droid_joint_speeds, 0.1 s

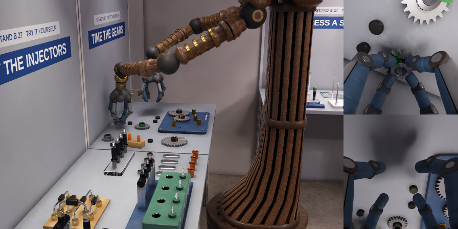R joints 46 78 -111 98 74 -72 -78, 660 -219 108, 0 0 -100, -71 70 0, 80, tips 0 -50 179, 49 0 179, 0 50 179, -50 0 179. L joints 20 61 -87 65 59 -78 30, 796 71 59, 7 0 -100, -96 28 -7, 31, tips 0 24 178, 25 0 178, 0 -26 179, -26 1 179. Torso joints 444. Base. Camera 163 2208 742, 15 -95 -29, -99 -15 0

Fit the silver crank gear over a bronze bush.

[0.00, 0.00, 0.00, 0.00, 0.00, 0.00, 0.00, 0.59, 0.000, 0.000, 0.000, 0.000, 0.000, 0.000, 0.000, 0.000, 0.000, 0.000, 0.000, 0.000, 0.24, 0.07, -0.17, 0.82, 0.06, -0.36, -0.51, 0.92, 0.000, -0.020, -0.010, -0.020, 0.000, -0.020, 0.000, 0.021, -0.010, 0.030, 0.000, -0.020, -0.001, 0.000, 0.000, 0.00]
